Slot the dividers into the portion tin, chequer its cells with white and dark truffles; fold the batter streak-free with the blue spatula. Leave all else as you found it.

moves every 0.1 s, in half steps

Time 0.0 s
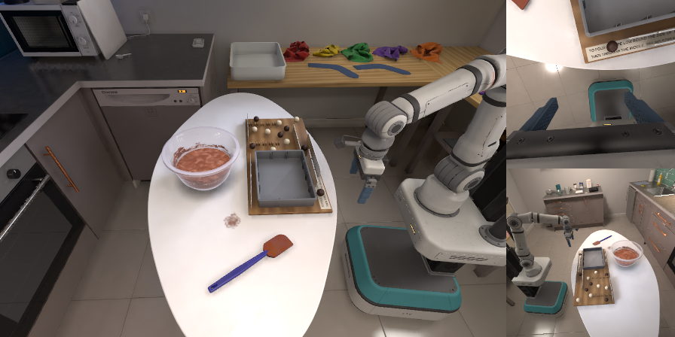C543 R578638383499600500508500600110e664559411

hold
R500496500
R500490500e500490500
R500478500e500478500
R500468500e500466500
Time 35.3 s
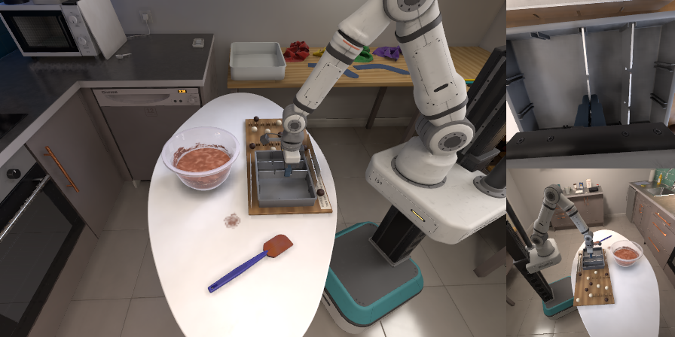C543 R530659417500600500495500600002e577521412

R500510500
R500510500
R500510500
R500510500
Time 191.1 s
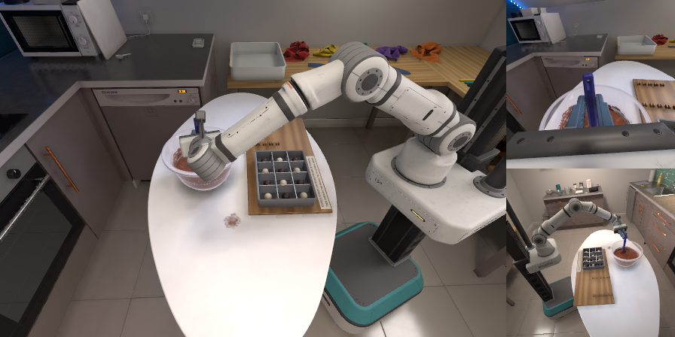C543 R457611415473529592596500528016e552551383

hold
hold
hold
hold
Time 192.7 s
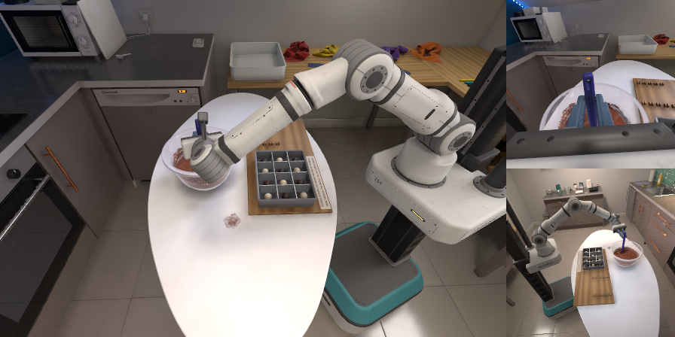C543 R459611412471530591595500530017e554550382

R548500534500488500500
R543498565502488501500
R526498575506488501500
R498500574508486501500
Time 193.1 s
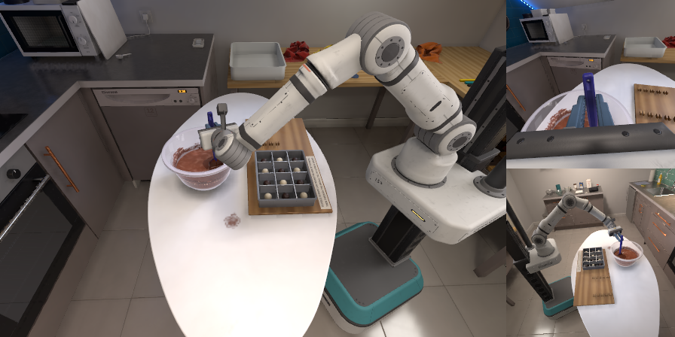C543 R466611425462528588592500539017e560539388

R478500569508486501500
R456498559507486503500
R437500544507486503500
R424500523507486503500
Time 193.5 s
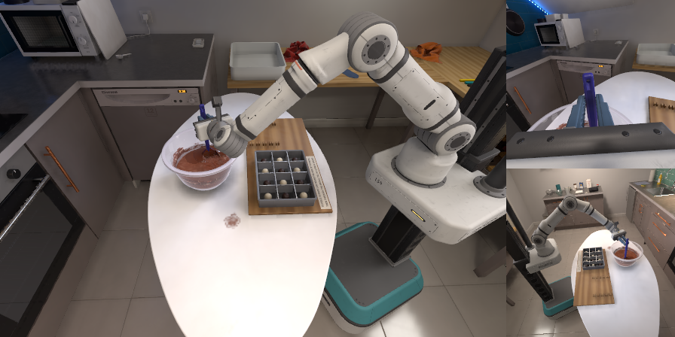C543 R456611436453523585588500548017e557540395

R421500500505488502500
R433498468502488501500
R449500442500488500500
R472498424496486498500
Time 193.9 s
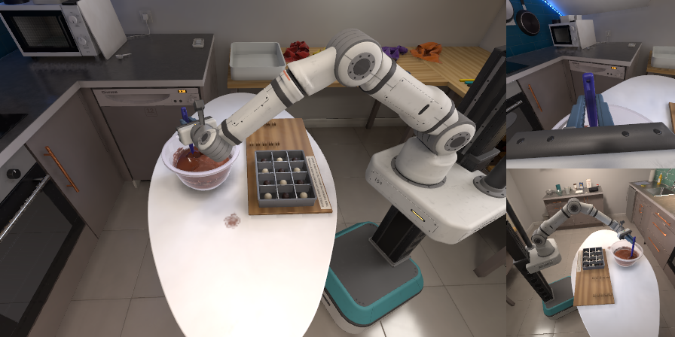C543 R444611429447522582584499555017e552548394

R492500420495484498500
R517498427493484497500
R539498436491484496500
R558498453492486494500
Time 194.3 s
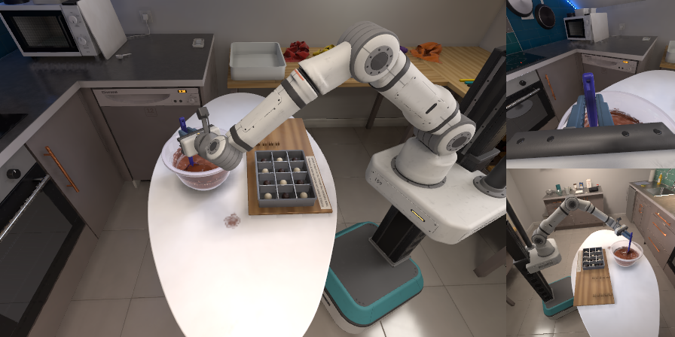C543 R448611414438527574577500564017e557543388

R571498472492486494500
R579500494493488495500
R580500516495488496500
R563500545499490497500
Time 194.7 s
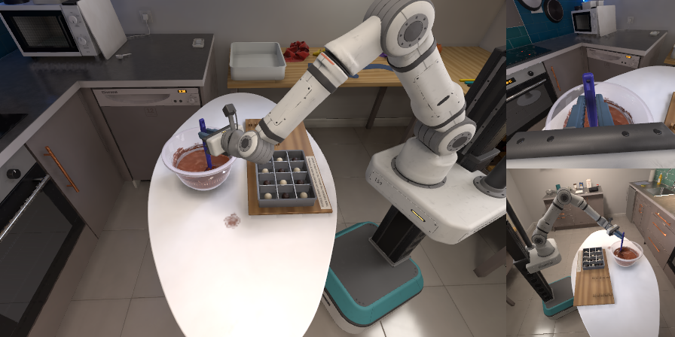C543 R464611414432530567570501571017e567531390

R539500570501488498500
R511500579504488502500
R489500578505488502500
R466498568507488505500
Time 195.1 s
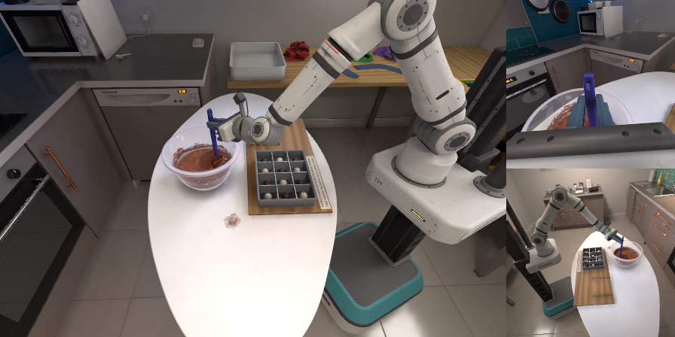C543 R465611430426529561564500577017e571526399

R449500556506486507500
R434500534506486507500
R426500513506486507500
R423498486506486507500
